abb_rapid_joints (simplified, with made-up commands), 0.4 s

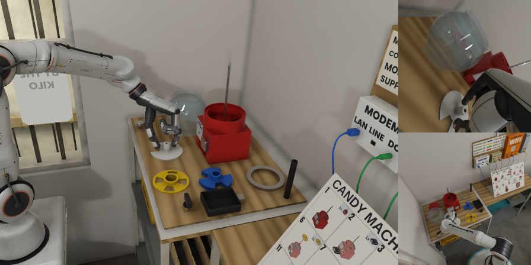R joints -37 0 113 -65 65 36, 541 187 41, 1 -37 -93, 100 0 1, 20, tips 21 38 176, 22 97 178, 9 62 104, -14 57 92, -31 55 84. Torso joints 315. Base. Camera 312 -829 701, 28 81 -51, 95 -30 5
MoveAbsJ [-37.0,0.4,113.0,-64.8,64.5,36.5], v10, fine, tool0;
g_MoveTo 20.2;
Set_thumb [21.0,37.7,176.1];
Set_index [21.5,96.6,178.1];
Set_middle [9.0,61.8,103.8];
Set_ring [-13.7,56.8,91.8];
Set_little [-30.6,55.3,84.1];
Set_torso [314.8];
Set_base [0.0,0.0,0.0];

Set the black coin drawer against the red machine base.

MoveAbsJ [-34.1,-3.0,111.5,-61.3,64.3,30.0], v100, fine, tool0;
g_MoveTo 24.6;
Set_thumb [21.0,33.8,177.1];
Set_index [21.5,98.6,178.1];
Set_middle [8.9,62.0,105.1];
Set_ring [-13.7,56.9,93.0];
Set_little [-30.0,55.5,84.3];
